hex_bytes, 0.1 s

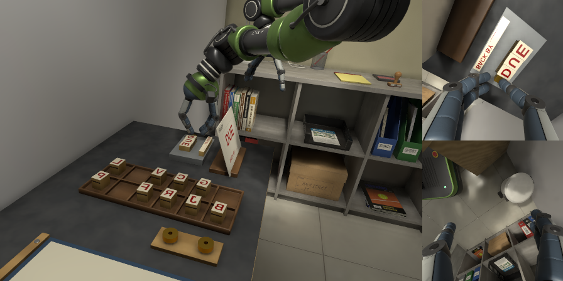R 206 238 988, 0 100 0, -69 0 72, 126, tips 0 -75 146, 12 74 147, -12 74 147. L -10 315 715, -1 100 0, -97 -1 -23, 15, tips 0 19 148, 12 -12 146, -12 -13 147. Base. Camera 363, 3 44 90, 100 -8 0

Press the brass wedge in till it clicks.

8008058038068038000008008008008008008008008008007F48037E6800800800A5680082D7EA8007DA7F38007DA7F3800800800
